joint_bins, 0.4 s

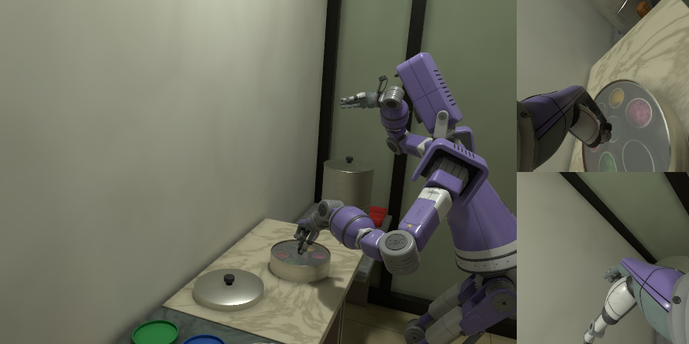R joints 102 53 -25 133 30 -115 138, 500 -290 548, 95 25 -17, 23 -97 -12, 96, tips 15 -12 123, 21 106 124, 4 106 125, -13 107 122. L joints 49 58 -34 118 50 -55 -19, 498 217 73, 33 19 -93, -55 83 -2, 5, tips 14 -32 124, 16 -59 125, 7 -45 62, -10 -43 56. Torso joints 429. Base. Camera 98 1574 744, 37 -89 -27, -92 -40 3

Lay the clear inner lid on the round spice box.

128 128 128 128 128 128 128 255 128 128 128 128 128 128 128 128 128 128 128 128 128 129 128 128 129 128 128 21 127 142 132 126 114 133 128 128 128 128 128 128 128 128 128 128
